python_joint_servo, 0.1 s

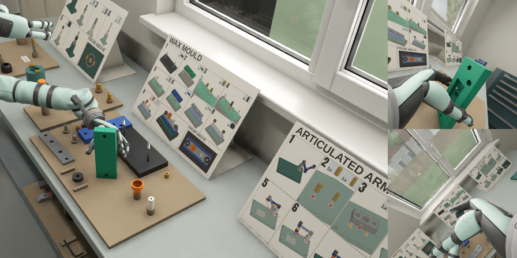R joints 126 52 -65 132 -140 80 -13, 352 100 502, 20 96 -18, 88 -26 -40, 81, tips 13 -10 103, 18 89 104, 3 90 105. L joints 28 45 -27 86 135 -52 14, 503 145 95, -27 -91 -31, -96 28 0, 80, tips 13 7 104, 18 -86 105, 3 -85 105. Torso joints 241. Camera 419 -736 827, 28 76 -59, 95 -29 9
right.servo_j([2.204, 0.899, -1.142, 2.298, -2.448, 1.393, -0.230])
right.gripper.move(0.081)
right.move_thumb(0.013, -0.010, 0.103)
right.move_index(0.018, 0.089, 0.104)
right.move_middle(0.003, 0.090, 0.105)
left.servo_j([0.496, 0.789, -0.463, 1.507, 2.358, -0.916, 0.243])
left.gripper.move(0.080)
left.move_thumb(0.013, 0.007, 0.104)
left.move_index(0.018, -0.086, 0.105)
left.move_middle(0.003, -0.085, 0.105)
torso.move(0.241)

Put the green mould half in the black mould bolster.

left.servo_j([0.500, 0.788, -0.465, 1.506, 2.357, -0.916, 0.245])
left.gripper.move(0.076)
left.move_thumb(0.013, 0.003, 0.104)
left.move_index(0.018, -0.084, 0.105)
left.move_middle(0.003, -0.082, 0.105)
